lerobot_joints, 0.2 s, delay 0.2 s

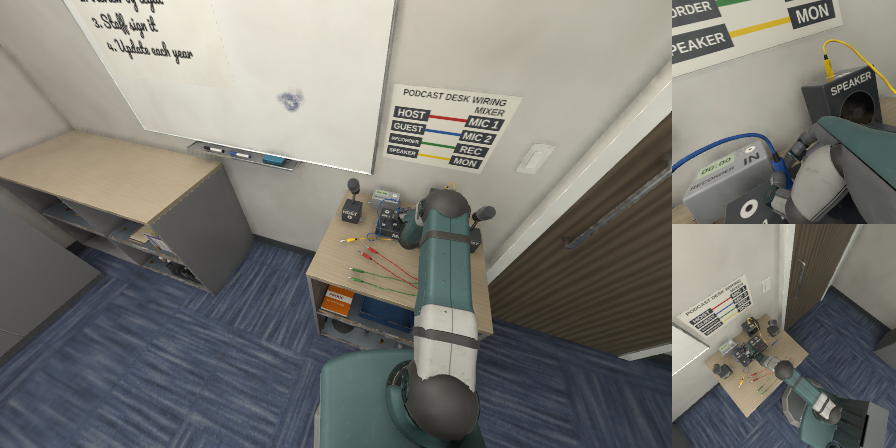R joints 13 63 95 -49 69, 762 -128 59, 80 39 -45, 47 -88 8, 1, tips 21 35 106, 18 57 109, 7 45 63. Torso joints 659. Base. Camera 19 172 790, 67 -1 -74, -2 -100 0
{"j1.pos": 13.3, "j2.pos": 62.7, "j3.pos": 94.6, "j4.pos": -49.0, "j5.pos": 69.4, "grip.pos": 1, "thumb_x.pos": 21.1, "thumb_y.pos": 35.0, "thumb_z.pos": 106.1, "index_x.pos": 18.2, "index_y.pos": 57.4, "index_z.pos": 108.8, "middle_x.pos": 6.6, "middle_y.pos": 44.9, "middle_z.pos": 62.5, "t1.pos": 659.0, "forward.pos": 0.0, "left.pos": 0.0, "turn_left.pos": 0.0}

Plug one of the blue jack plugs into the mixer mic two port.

{"j1.pos": 13.3, "j2.pos": 62.5, "j3.pos": 94.7, "j4.pos": -48.7, "j5.pos": 69.6, "grip.pos": 16, "thumb_x.pos": 19.3, "thumb_y.pos": 24.4, "thumb_z.pos": 107.6, "index_x.pos": 17.0, "index_y.pos": 68.3, "index_z.pos": 108.2, "middle_x.pos": 6.6, "middle_y.pos": 43.9, "middle_z.pos": 67.5, "t1.pos": 659.0, "forward.pos": -0.1, "left.pos": 0.0, "turn_left.pos": 0.0}
